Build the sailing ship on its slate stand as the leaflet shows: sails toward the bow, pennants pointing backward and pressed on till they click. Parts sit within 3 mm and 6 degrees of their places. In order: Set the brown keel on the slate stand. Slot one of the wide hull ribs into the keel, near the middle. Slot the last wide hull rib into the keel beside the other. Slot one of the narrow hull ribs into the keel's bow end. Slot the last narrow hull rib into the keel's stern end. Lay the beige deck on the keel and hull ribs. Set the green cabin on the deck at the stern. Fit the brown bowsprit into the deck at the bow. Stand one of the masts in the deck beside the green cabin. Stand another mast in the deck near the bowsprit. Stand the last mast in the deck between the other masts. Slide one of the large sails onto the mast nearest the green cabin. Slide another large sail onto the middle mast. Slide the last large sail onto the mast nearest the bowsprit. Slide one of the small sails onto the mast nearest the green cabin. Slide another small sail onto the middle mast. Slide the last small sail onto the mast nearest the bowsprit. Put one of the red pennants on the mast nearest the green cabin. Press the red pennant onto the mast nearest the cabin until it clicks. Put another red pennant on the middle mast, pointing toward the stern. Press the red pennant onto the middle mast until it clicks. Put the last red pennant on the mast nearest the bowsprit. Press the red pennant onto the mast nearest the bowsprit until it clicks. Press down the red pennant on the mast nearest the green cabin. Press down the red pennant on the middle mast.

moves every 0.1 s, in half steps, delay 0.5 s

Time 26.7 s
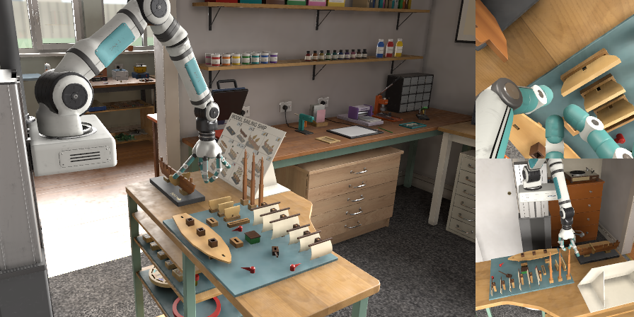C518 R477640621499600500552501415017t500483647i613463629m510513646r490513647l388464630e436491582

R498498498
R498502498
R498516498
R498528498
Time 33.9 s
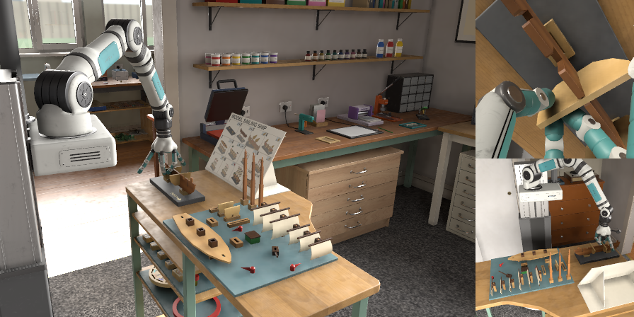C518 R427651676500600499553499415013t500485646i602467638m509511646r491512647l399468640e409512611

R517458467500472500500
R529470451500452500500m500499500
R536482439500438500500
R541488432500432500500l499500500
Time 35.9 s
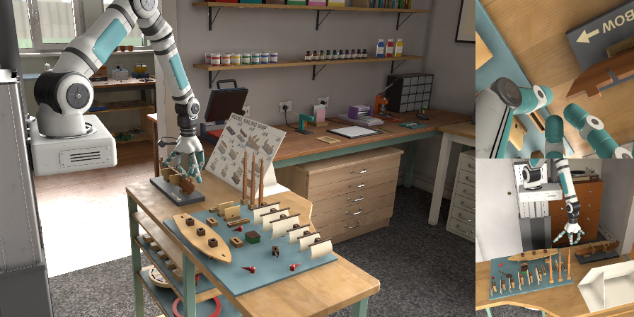C518 R459636626500600500571499571017t500483646i613463629m510513647r490513647l387463629e427486585

R557518445500430500500
R568538456498432498500
R578556465498434498500
R577572475500438500500
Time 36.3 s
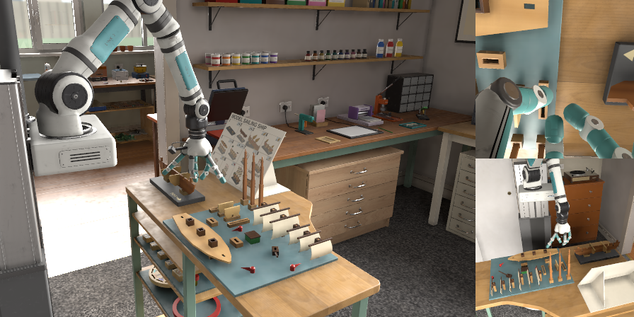C518 R468634612500600500527500596017t500483646i613463629m510513647r490513647l387463629e432483576

R568574482500448500500
R541548490500470498500
R515516495
hold
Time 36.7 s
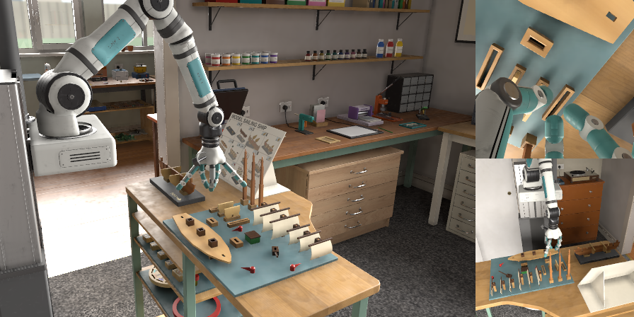C518 R482640601500600500477500597017t500483646i613463629m510513647r490513647l387463629e440487572

R496498498500500498500
hold
R500502498
R500514498
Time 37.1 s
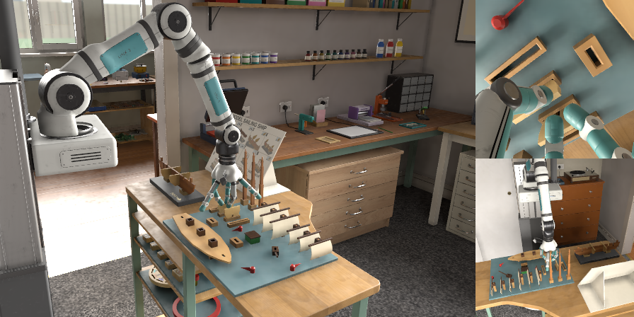C518 R494652599499600500448500586017t500483646i613463629m510513647r490513647l387463629e452500572

R500528498
R498530498
R500520498
R498508498
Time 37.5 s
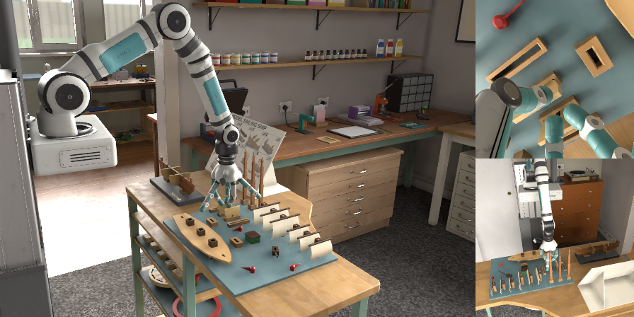C518 R493652599500600500448500586017t500483646i613463629m510513647r490513647l387463629e452500572

hold
R498498498
hold
Rt500501501m498498500r502499500
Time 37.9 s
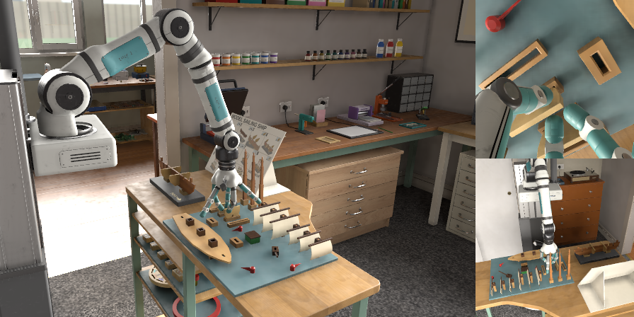C518 R493658599500600500448500586017t500483646i613463629m510513647r490513647l387463629e454504573

Rt500504501m496495500r504496500
Rt500505500
Rt500506499m496495499r503495499
Rt500506499m495494500r503495499
Rt500505500m495494501r504495499
Rt500501499m498498498r501499499
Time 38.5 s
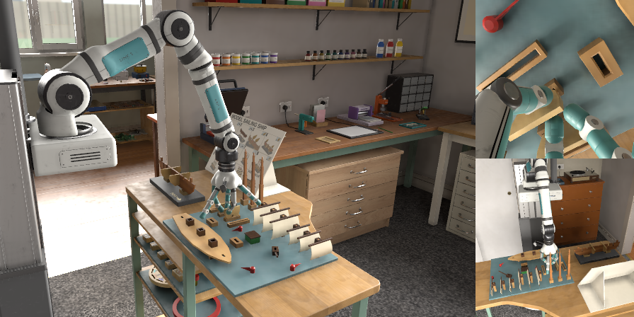C518 R493659599500600500448500586017t500483646i613463629m510513647r490513647l387463629e454505574

Rt500506496i499500501m495493493r504495496l501501501
Rt500512492i496501504m492489490r507491493l504502504
Rt500515490i493502506m490487489r509489491l506502505
Ri493503506l506502505
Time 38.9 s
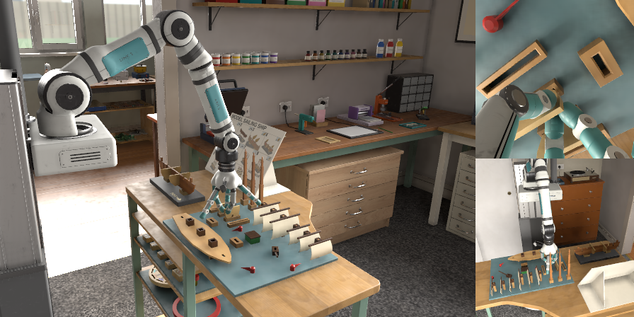C518 R493659599500600500448500586006t500489647i613463629m507508648r493509647l387463629e454505574

R500486498i494502505l506502505
R498470498i494502505l506502505
R498444498i494502504l506502505
R492422503i495502504l506502504
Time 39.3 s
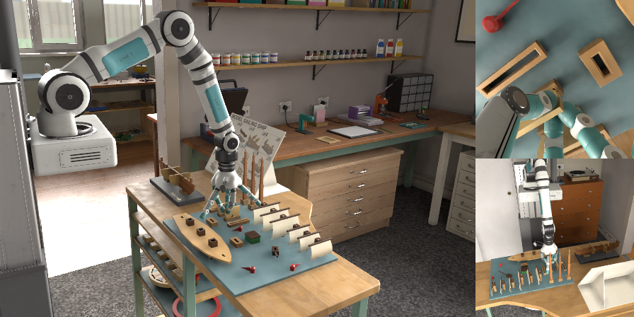C518 R493659599500600500448500586004t500490646i612464630m506507647r493508647l388464630e454505574

R469416529
R443424555i496501502l502500501
R427434569t500514492i499500500l504501502
R423440575l505501503
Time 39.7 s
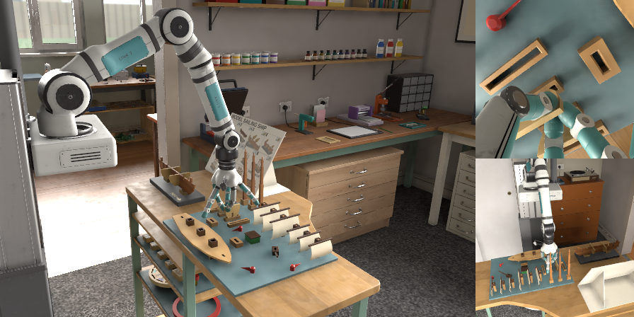C518 R493656599500600500448500586003t500490646i604466637m506507647r494507646l395466636e453503573

R420444577500498502500i497501501
R420444577i495502503l504501502
R418452577
R416464578t500514491i495502503
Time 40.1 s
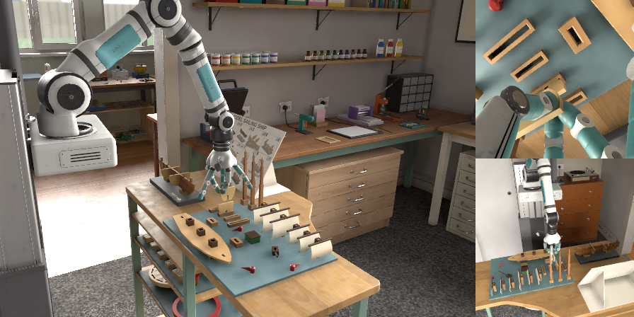C518 R487640605500600500448500586003t500490646i599468641m506507647r494507646l401468640e444490573

R418496581l502501501
R423530575502498502500
R445560551
R471568525
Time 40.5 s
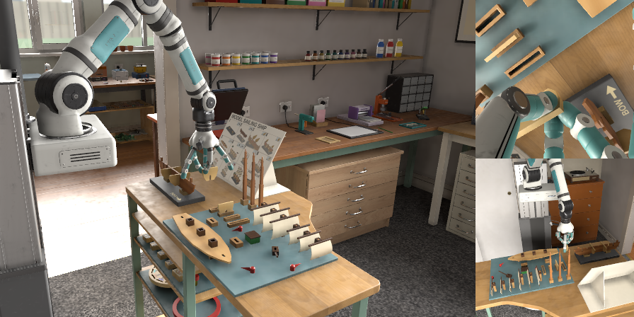C518 R471628622500600499448501585003t500490646i595469642m506507647r494507646l406469643e430482577

R489546507
R496516500
hold
hold
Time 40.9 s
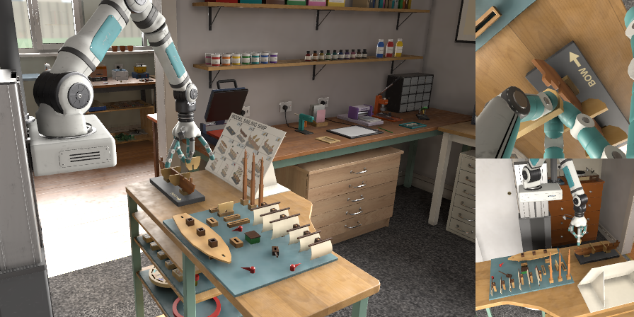C518 R452628640500600499447501585003t500491646i591471645m506507647r494507646l409470644e420486588

R500502496504502498500
R500506496506504497500
R498508496504502496500
R498512498
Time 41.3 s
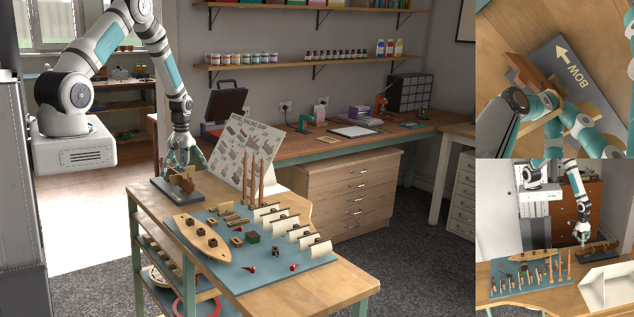C518 R449636643499600500447500585003t500491646i591471645m506507647r494507646l409470645e421490592

R498526496
R500538498
R500542498
R500540498
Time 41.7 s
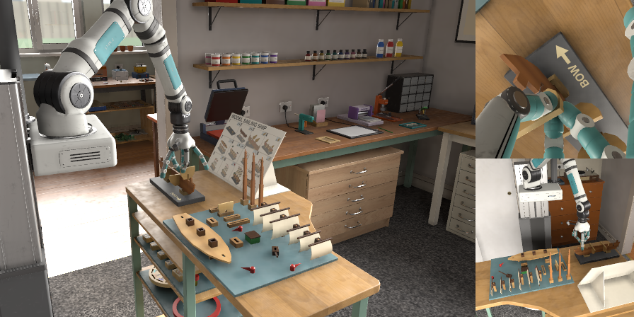C518 R449637642500600502448499586003t500491646i591471645m506507647r494507646l409470645e421490592

R498530496
R498518496
R500506498
hold
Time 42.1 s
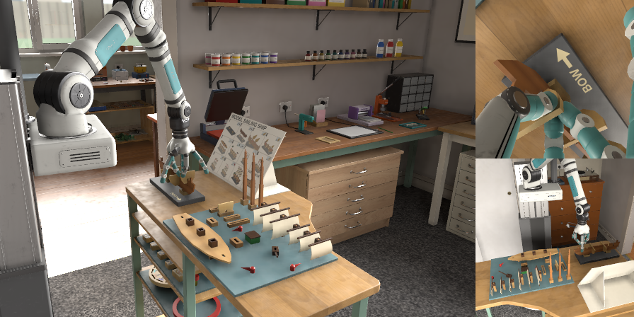C518 R449643642501600502448499586003t500491646i591471645m506507647r494507646l409470645e423493594

R498500496
hold
Rt500510494m493490493r506492495l501500500
Rt500504498m497497498r502497498
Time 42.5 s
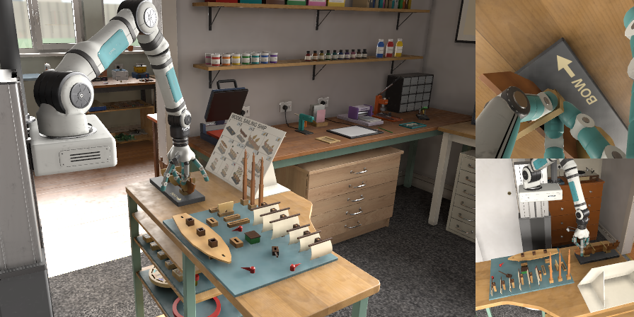C518 R449650642501600503448498586003t500491646i591471645m506507647r494507646l409470645e424498597

Rt500499500m500501500r500501500l499500500
Rl499500500
Rt500499500m500500499r499501500
Rm500500499
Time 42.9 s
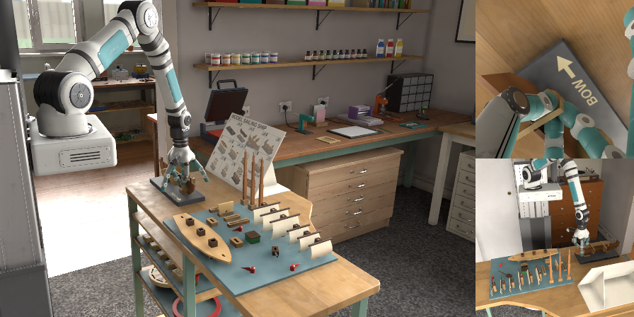C518 R449650642501600503448498586003t500490646i591471645m506507647r494507646l409471645e424498597

Rt500497499m501502499r498502499
Rt500494499i507498496m503505499r496505499l493498496
Rt500494500i513496492r496506500l488496492
Rt500497501i513496492r496506501l487496492
R500496500t500500501i512496491r496506502l488496491
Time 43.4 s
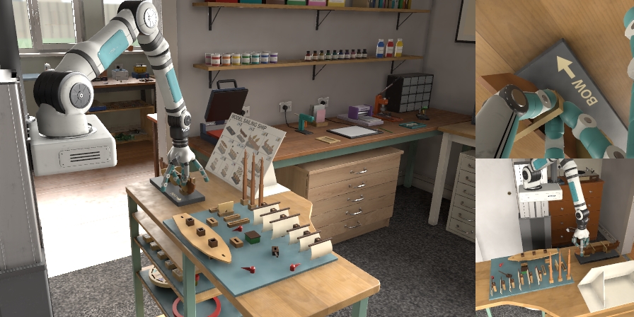C518 R449650642501600503448498586007t500488647i591471645m507509648r493509646l409470645e424498597

R500486500i511496491r496505502l489496491
R500470498r496504502
R501444494500504500500i506498495r498501502
R501428490500512500500r502497500l497499498
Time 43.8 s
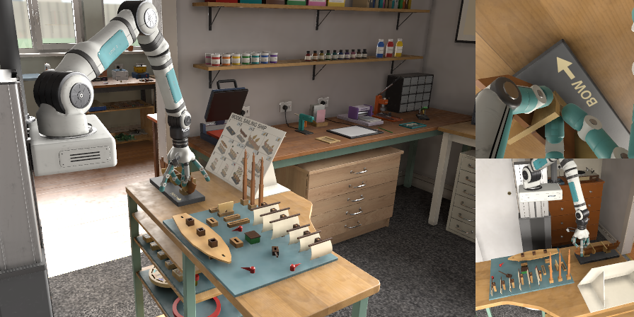C518 R449650642501600503448498586015t500483646i599468640m509512646r491512645l401468640e424498597

R506444476500534500500
R512472463500554502500
R514492457500564502500
R514500457500568502500
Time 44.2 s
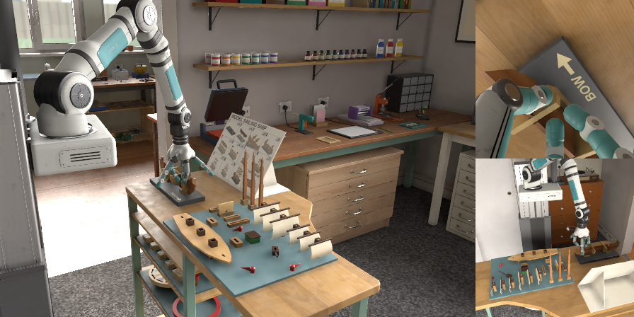C518 R449646642501600503448498586020t500483647i611464631m510513647r488517647l389464631e424496596

R512502457500568500500
R512502455500566500500l498499498
R512502455500566500500
R514504455500566500500
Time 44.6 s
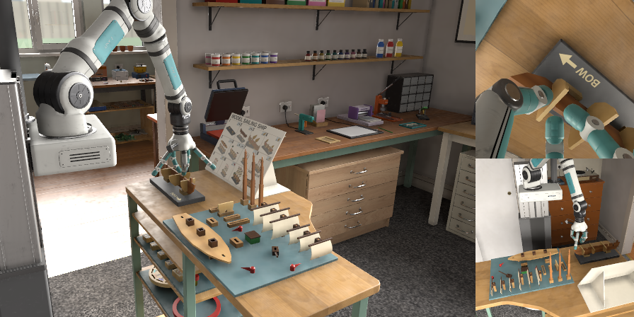C518 R451637637502600502475498597018t500483647i613464629m510513647r490514647l388464630e422488589

R514504455500566500500l499500499
R512504457500568502500
R512502457500568502500
R512502457500566500500
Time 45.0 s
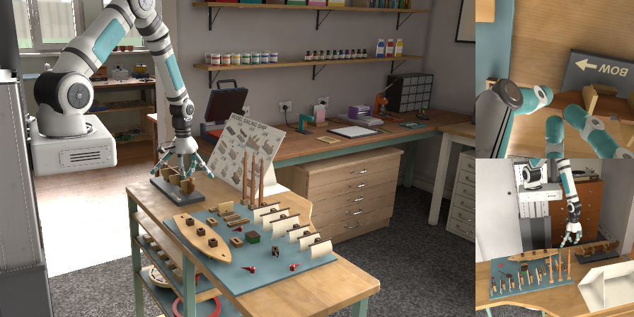C518 R454638628502600501525498597017t500483647i613464629m510514647r490514646l388463630e424486586

R514504455500566500500
R512504455500566500500
R514502455500566500500
R514502457500566500500
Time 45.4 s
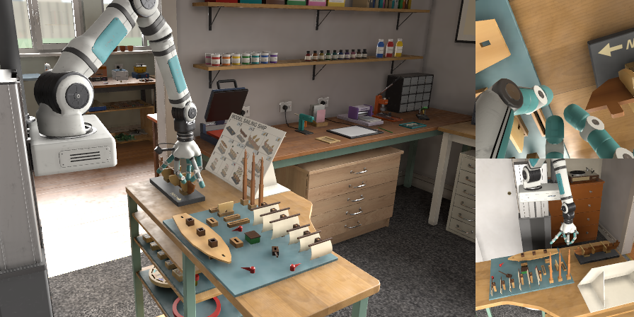C518 R457639619502600500568499573017t500483647i613464629m510514647r490514646l388464630e427485583

R516504459500566500500
R518504462500568500500
R522506464500568500500
R527508470500566500500
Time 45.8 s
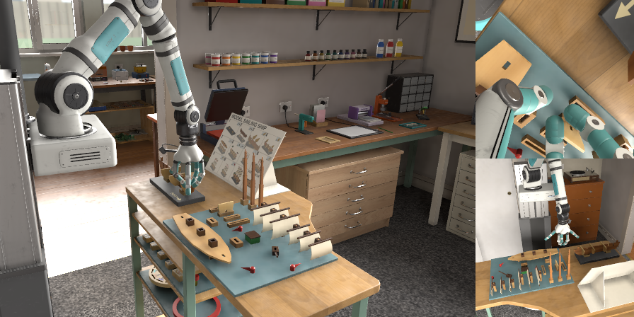C518 R460640610502600500595499532017t500483647i613464629m510514647r490514646l389464631e430484579

R536510481502566500500
R545512492502566500500
R563518514500566500500
R579524532500562500500
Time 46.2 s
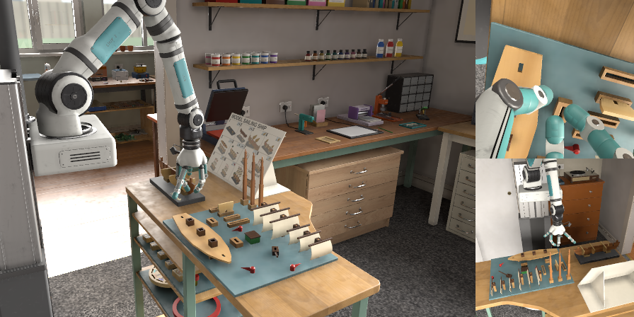C518 R464641602501600499598499483017t500483647i613464629m510514647r490514646l389464631e434484576

R577536539500552500500
R563544534500540500500
R534530519500522498500
R512510505502508498500
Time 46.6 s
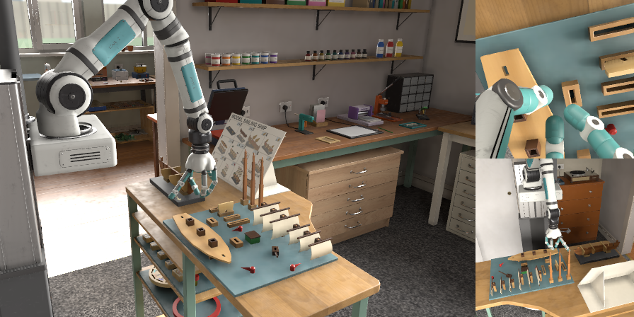C518 R473644600500600500579500438017t500483647i613464629m510514647r490514646l389464631e439487574

hold
hold
R498514496
R498530496500498498500
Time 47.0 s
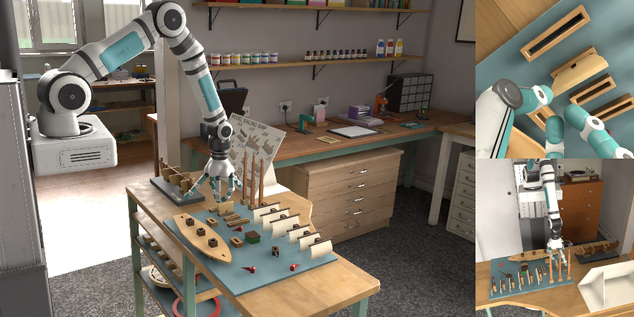C518 R488652608499600499551499414017t500483647i613464629m510514647r490514646l389464631e449501578

R498530498
R498520498
hold
hold
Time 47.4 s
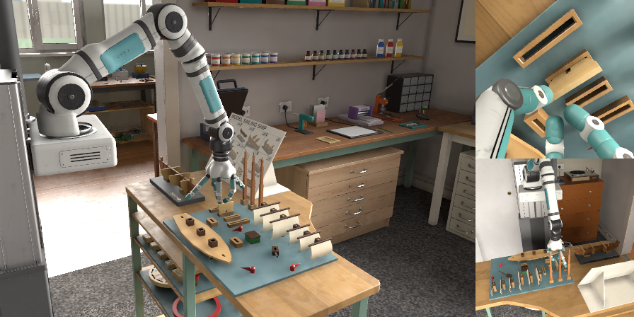C518 R488653608500600500551500414017t500483647i613464629m510514647r490514646l389464631e449501578

hold
hold
Rt500504500m498497500r502497500
Rt500505500m497496500r503496500
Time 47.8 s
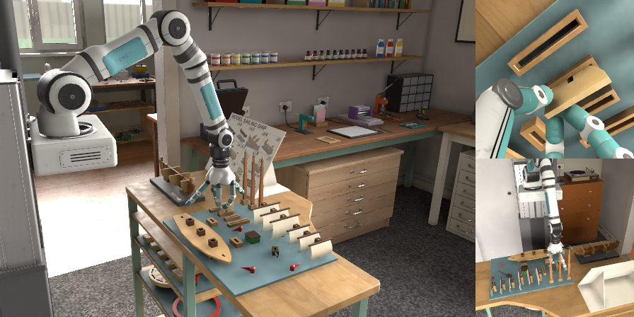C518 R488659608500600499552499414017t500483647i613464629m510514647r490514646l389464631e450505579

Rt500506500m497496500
Rt500506500m497496500r503496500
Rt500506500m497496500r503496500
Rt500501500m496495500r503496500
R498500498t500504497m497496497r502497497l499500499
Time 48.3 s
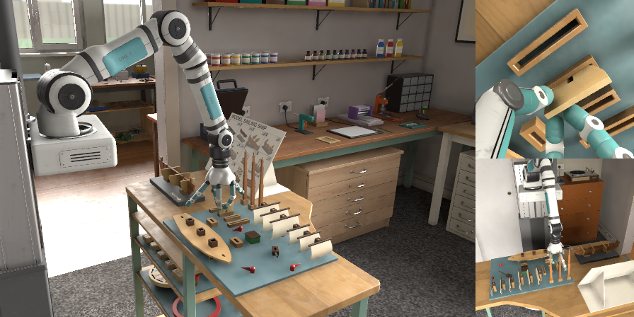C518 R488658608500600500552499414015t500485647i613464629m509513647r491513647l389464631e451505579

Rt500510493i497501503m494492494r505493494l501500501
Rt500517489i494502505m492490490r508490491l504501504
R500498498m492489491r508489492l506502505
R500492498i494502505l507503506
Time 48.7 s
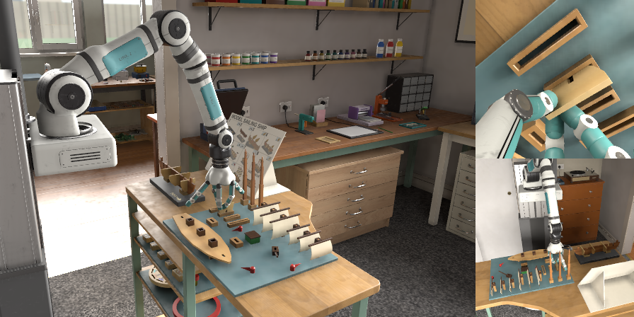C518 R488658608500600500552499414006t500491648i613464629m507509648r493510648l389464631e451505579

R500480498i494502505l506502505
R498458498i494502505l506502504
R498434498i494502504l504501503
R485422515i494502504
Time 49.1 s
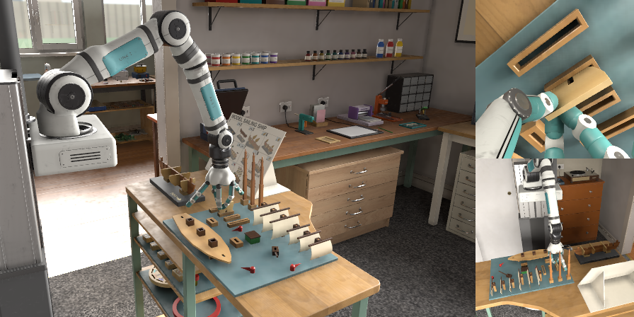C518 R488659608500600500552499414003t500492646i609465633m506508647r494509646l392465633e451505579

R462424543l503501502
R443432567i495501503l501500500
R434440578
R430444582l501500501
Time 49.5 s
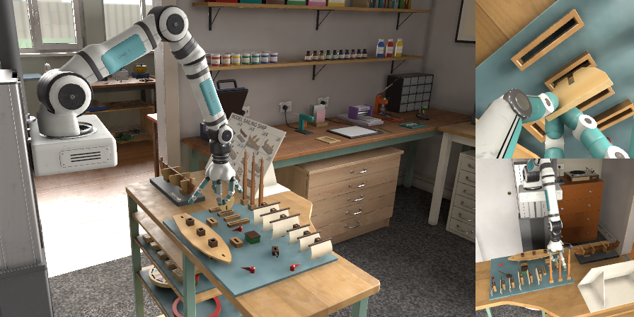C518 R488653608500600500552499414003t500492646i602467638m506508646r494508646l399467639e449502578

R430446582i497501501l505502503
R430448584502498502500l504502503
R430454584i498501501r507489493l499500499
R428460586i496501502
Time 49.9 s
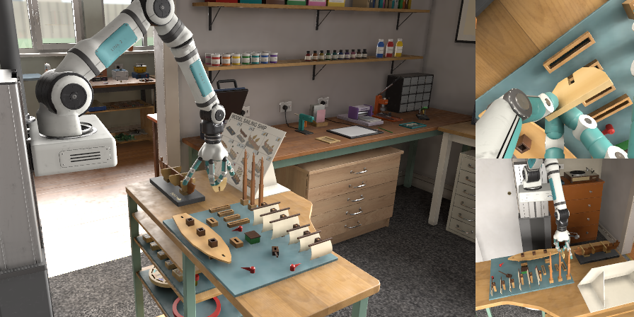C518 R479638618501600500552499414003t500492646i596469642m506508646r494508646l402468641e439491579

R425468587
R423478589
R423488589
R423498589
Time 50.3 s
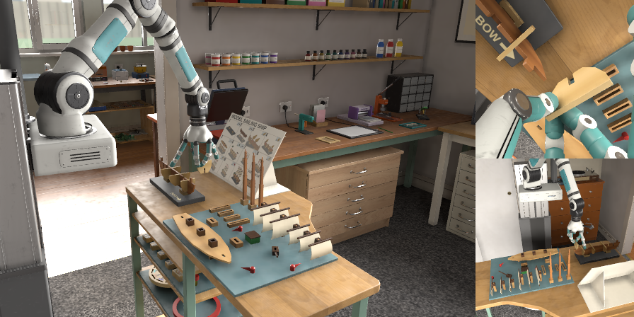C518 R464627637501600500552499415003t500492646i593470643m506508646r494508646l407470644e427485583

R423508589
R423514589
R423514591
R425518587
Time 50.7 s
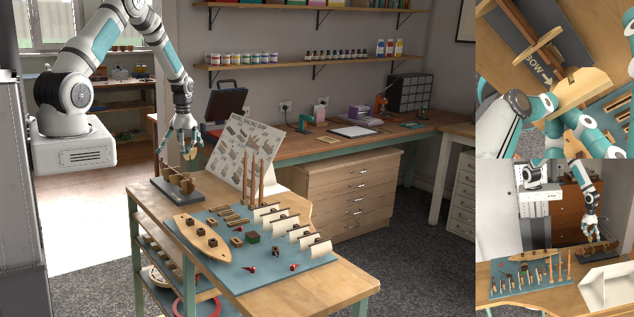C518 R448621656500600500552499415003t500492646i589471645m506508646r494508646l405469643e418486590

R428524584m492488491
R444538563
R471558531
R491556507
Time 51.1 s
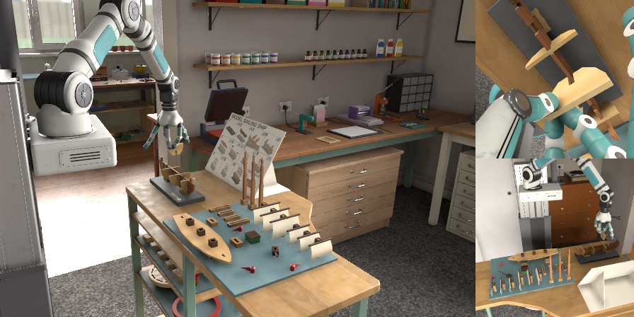C518 R432623676500600499552499415003t500492646i589471645m506508646r494508646l405469643e410493600

R500528498
hold
hold
hold
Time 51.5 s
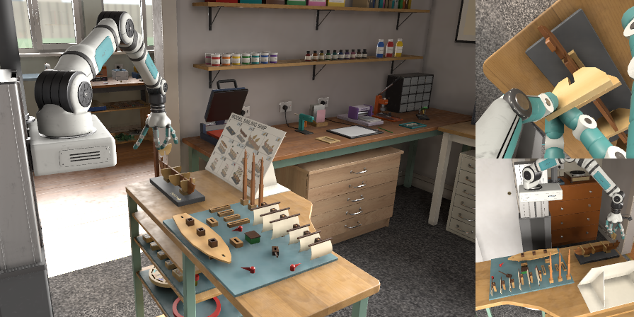C518 R419630692500600499552499415003t500492646i589471645m506508646r494508646l405469643e403506610

Rr506490493
hold
R498502498500498502500
R498506498498498502500
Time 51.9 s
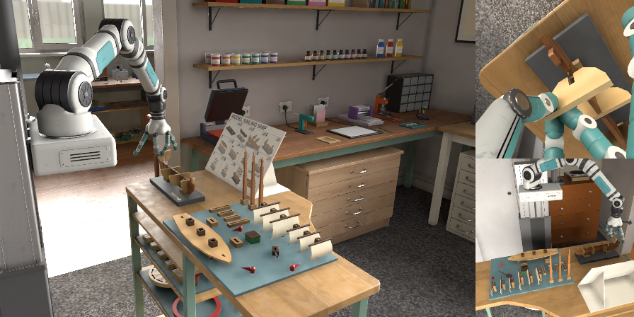C518 R419636692500600500552500415003t500492646i589471645m506508646r494508646l405469643e403512612

R498510498
R498512498
R498526498
R500536498
R500542498
R500540496
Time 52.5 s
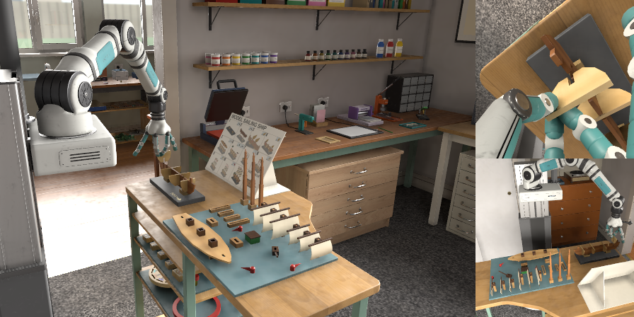C518 R418637692499600499553500415003t500492646i589471645m506508646r493508646l405469643e404513613

R498530496
R498518498
hold
hold
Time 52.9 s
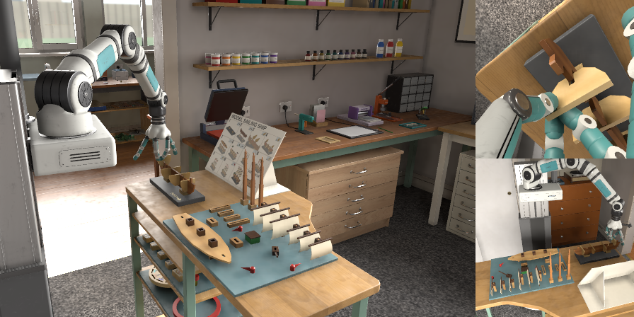C518 R418643693499600499553499415003t500492646i589471645m506508646r493508646l405469643e404517614

hold
hold
hold
hold
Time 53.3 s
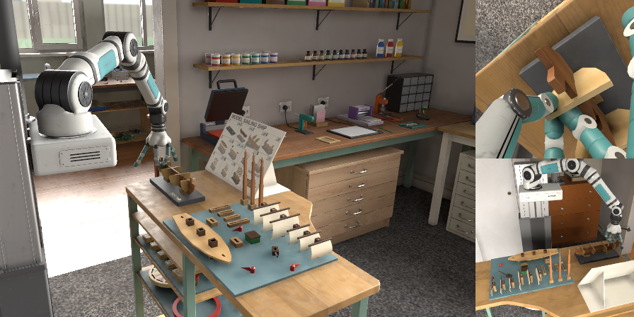C518 R418650693499600499553499415003t500492646i589471645m506508646r493508646l405469643e404522616

Rr505490494
Rt500507496m496494496r502495497l498499499
Rt500499500m501500500r501500500l499500500
Rr500501500
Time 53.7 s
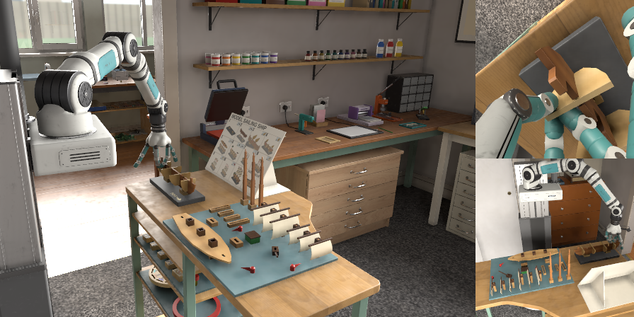C518 R418650693499600499553499415003t500492646i589471645m506508646r493508646l405469643e404522616

R500500496m501501500r500501500
Rt500500499r499501499
Rt500498500i503499499m501502500l497499498
Rt500494500i507498496m504505500r497504500l494498496
Rt500493500i513496492m504506500r498503500l488496491
Rt500496500i516495489m505506501l490496493
